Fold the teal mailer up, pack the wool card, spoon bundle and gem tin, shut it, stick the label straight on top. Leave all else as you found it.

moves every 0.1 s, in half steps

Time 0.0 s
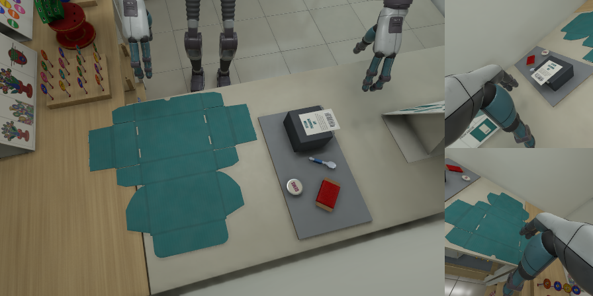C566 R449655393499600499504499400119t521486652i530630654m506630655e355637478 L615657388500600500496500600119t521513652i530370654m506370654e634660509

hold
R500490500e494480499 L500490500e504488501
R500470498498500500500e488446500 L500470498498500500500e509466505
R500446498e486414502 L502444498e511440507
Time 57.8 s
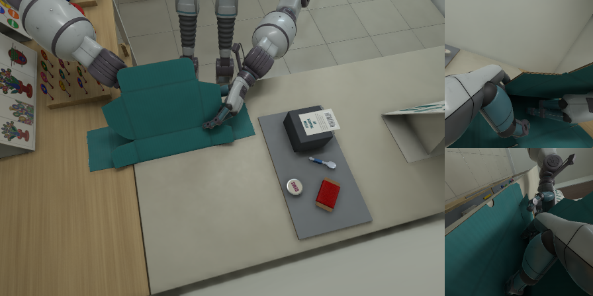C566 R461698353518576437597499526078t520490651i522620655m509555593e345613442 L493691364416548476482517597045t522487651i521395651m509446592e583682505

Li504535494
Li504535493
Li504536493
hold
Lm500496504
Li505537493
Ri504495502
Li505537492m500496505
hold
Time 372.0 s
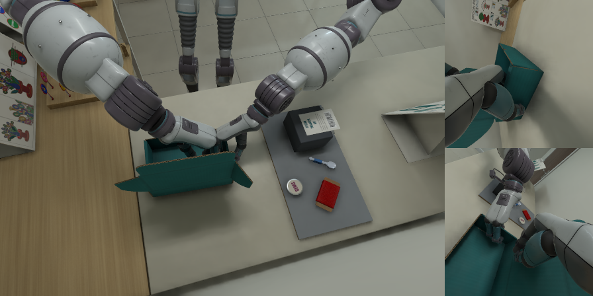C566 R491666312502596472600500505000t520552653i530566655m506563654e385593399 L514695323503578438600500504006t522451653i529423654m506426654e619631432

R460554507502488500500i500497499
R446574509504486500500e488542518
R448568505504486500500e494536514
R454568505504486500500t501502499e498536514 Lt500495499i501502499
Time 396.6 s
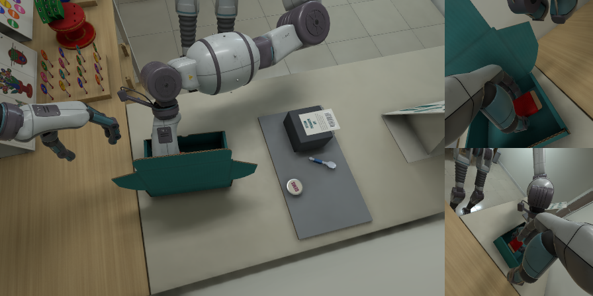C566 R427644313510598486584500555078t521509653i529606655m506607654e369583407 L468686318501600500485500599051t522480653i530409655m506409655e563639405

L502578498e496526520
L504556500
L502528500
hold
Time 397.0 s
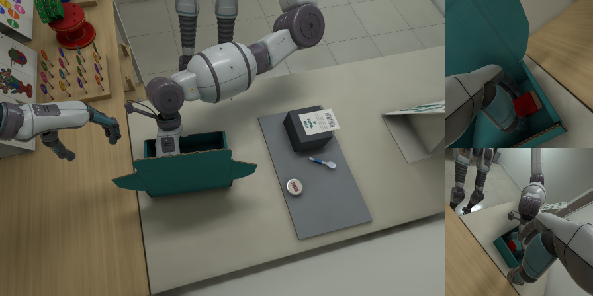C566 R427644313510598485584500555078t521509653i529606655m506607654e369583407 L469697318500600500485500599051t522480653i530409655m506409655e562642408

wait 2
Lt500489499i499507499m500504499
Lt500496500i500502500m500501500
Lt500501500i500499500m500499500
hold
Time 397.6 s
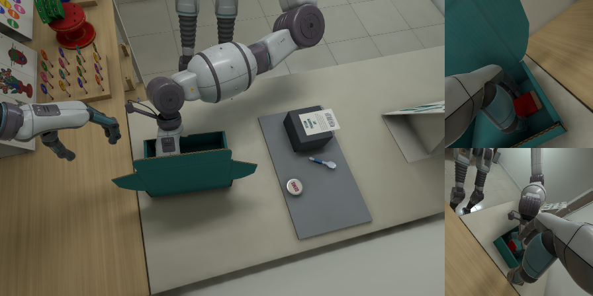C566 R427644313510598485584500555078t521509653i529606655m506607654e369583407 L469697318500600499485501599053t521482653i530408655m506407655e562642408

Lt500501500i500499500m500499500
Lt500501500i500499500m500499500
Lt500503500i500497500m500496500
Lt500507500i500491500m500491500
Li500490500m500490500
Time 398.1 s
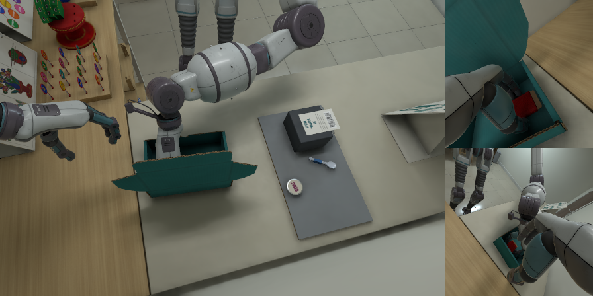C566 R427644313510598485584500555078t521509653i529606655m506607654e369583407 L469698318500600499485501599062t521485653i530402655m506403655e562642408

Lt500506500i500491500m500491500
L502500500m500493500
L502480500i500501500
L500452500t500497500i500503500m500501500
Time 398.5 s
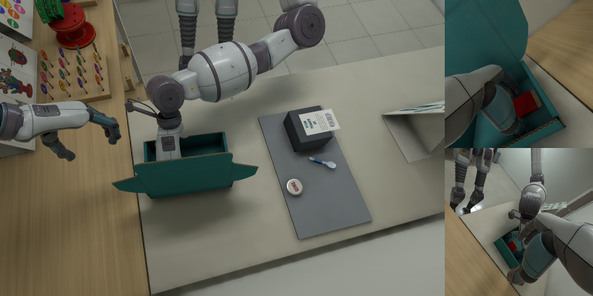C566 R427644313510598486584500555078t521509653i529606655m506607654e369583407 L469695318500600499485501599072t521489653i530397655m506395655e562642408

L500414498t500493500i500502500e508470478
L504396502t500488500i500504500m500505500e512462474
L530396506502504500500t501484498i500508499m500506499e538464483
L560414517502506500500t500501500i500501500m500501500e566472497
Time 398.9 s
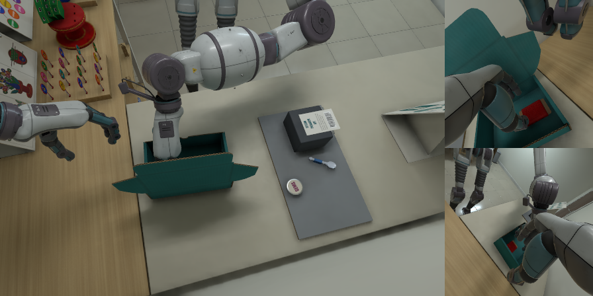C566 R427644313510598485584500555078t521509653i529606655m506607654e369583407 L472675319500600499486501599052t522475652i530404654m506402654e566636405

L590446523502508500500t500503500i500502500m500503500e592482513
L606474527502510500500t499502501i500503501m500505501e606490527
L614494530502512500500t500494500i500508500m500509500e613494540
L614500530502512500500t500490500m500510500e615490548
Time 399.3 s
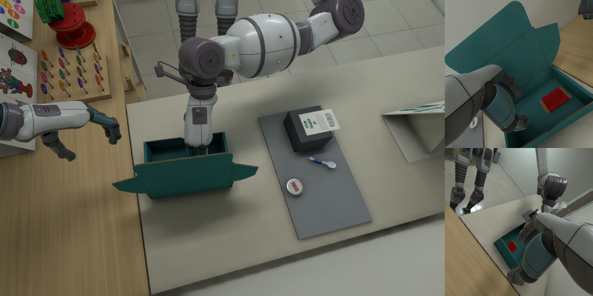C566 R427644313510598486584500555078t521509653i529606655m506607654e369583407 L493670325500600499494501600047t521476653i530408655m506408655e586634410

L614500530502512500500t500496500i500506500m500505500e613486552
L616502530502512500500t500497500i500505500m500504500e611480556
L616504526502512500500t500501500i500501500m500501500e609476559
L616500518500512500500t500494499i500504499m500503499e603470559
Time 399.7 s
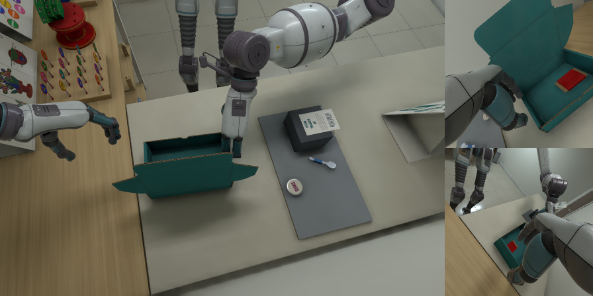C566 R427644313510598485584500555078t521509653i529606655m506607654e369583407 L516670331500600499502501600039t522472653i530413655m506413655e609630422

L618498508500512500500t500498500i500501500m500501500e595464559
L618502504502512500500t500497500i500503500m500501500e589460559
L618500496502512500500t500494499i500505499m500503499
L618500494502512500500t500501500i500499500m499500500
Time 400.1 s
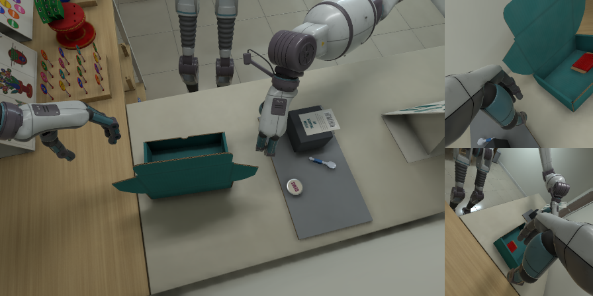C566 R427644313510598485584500555078t521509653i529606655m506607654e369583407 L539670332501600499511501599030t522467653i530417654m506415654e627622434

L616502488500512500500i500498500m500499500
L616500480500512502500
L614500476500512502500e549454541
L616500474500512500500e544454535
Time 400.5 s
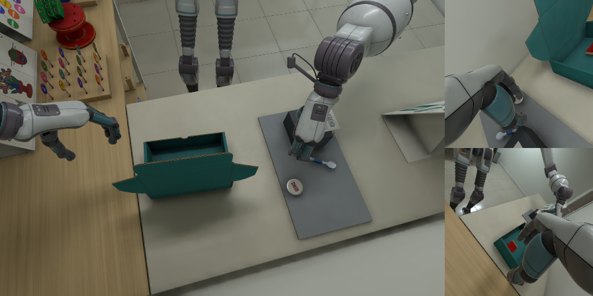C566 R427644313510598485584500555078t521509653i529606655m506607654e369583407 L563670328500600500520500598036t522470653i530414654m506414654e639614444

L614500474500512500500e538460533
L614502476500512500500e532466528
L614504476500510500500
L606508477500510500500
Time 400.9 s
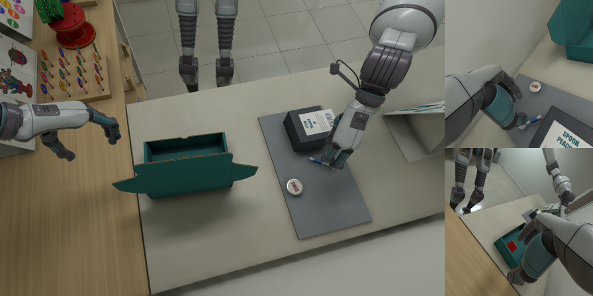C566 R427644313510598485584500555078t521509653i529606655m506607654e369583407 L586671324500600500528500596036t522470653i530414654m506414654e645606450

L568508485
hold
L502500500500500500500
hold
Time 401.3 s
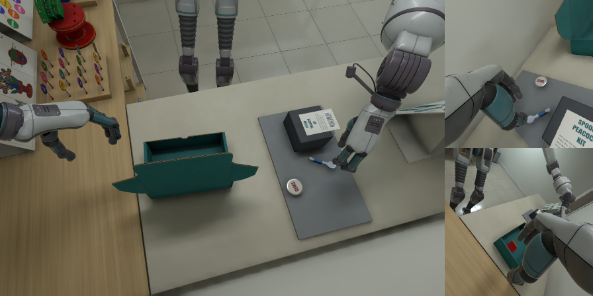C566 R427644313510598485584500555078t521509653i529606655m506607654e369583407 L593671323500600500530500595036t522470653i530414654m506414654e646605451

hold
L502536504500504500500
L504570506500508500500
L504588504
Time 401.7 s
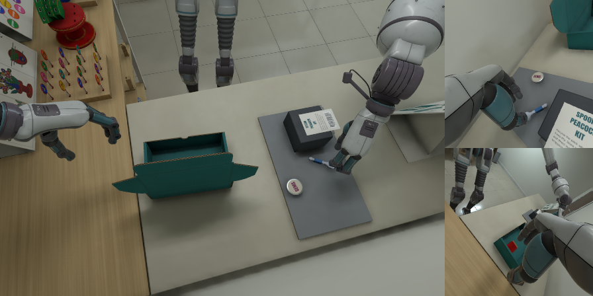C566 R427644313510598486584500555078t521509653i529606655m506607654e369583407 L593680324500600500533500594036t522470653i530414654m506414654e645607452

L502574498
L498562500
L498552502
L500544502
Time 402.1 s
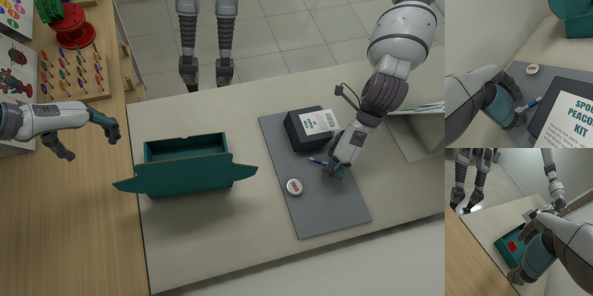C566 R427644313510598485584500555078t521509653i529606655m506607654e369583407 L593692324500600500534500594036t522470653i530414654m506414654e643613451

L500540500e492510496
L500526500
hold
hold
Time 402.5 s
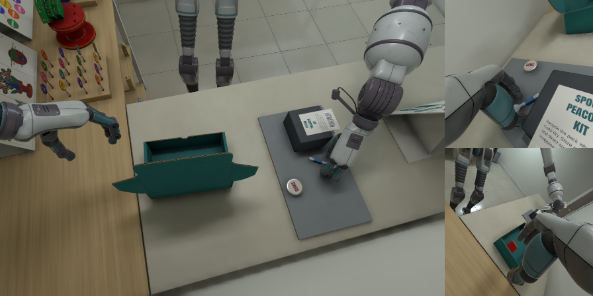C566 R427644313510598485584500555078t521509653i529606655m506607654e369583407 L593696324500600500533500594036t521470653i530414654m506414654e642614451

L500504500t500499500i500501500m500501500
L500502500t500496500i500504500m500504500
hold
Li500504500m500504500
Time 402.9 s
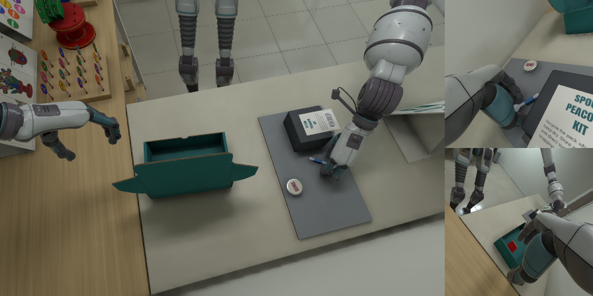C566 R427644313510598485584500555078t521509653i529606655m506607654e369583407 L593696324500600500533500594032t521470653i530417654m506417654e642614451

Lt500495500i500504500m500504500
Li500504500m500504500
Lt500495500i500504500m500504500
Lt500494500i500504500m500504500
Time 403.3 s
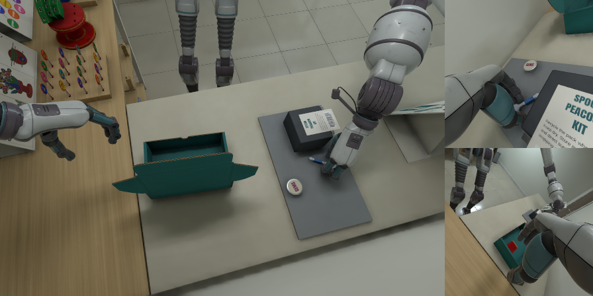C566 R427644313510598485584500555078t521509653i529606655m506607654e369583407 L593696324500600500533500594026t521469654i530422654m506422654e642614451

Lt500493499i500504500m500504500
Lt500492499i500504500m500504500
Lt500492499i500505500m500504500
Li500505500m500505500
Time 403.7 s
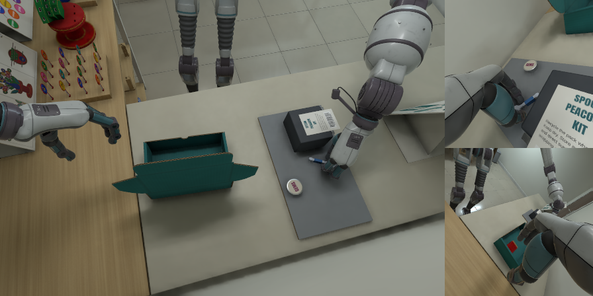C566 R427644313510598485584500555078t521509653i529606655m506607654e369583407 L593696324500600500533500594018t521465654i530426655m506426654e642614451

Lt500494500i500505500m500505500
Lt500493500i500505500m500505500
L500500498t500498499i500505500m500499500
L500486498t500495499i500502500m500501500
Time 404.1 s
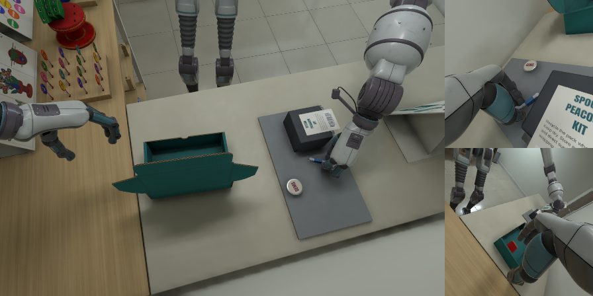C566 R427644313510598485584500555078t521509653i529606655m506607654e369583407 L593696324500600500534500594011t521462654i530433655m506429655e642614451

L500466498t501490497i500503498m500503498
L502436498t501487497i500505498m500506498
L500418500
L500410502i500504498m500506497
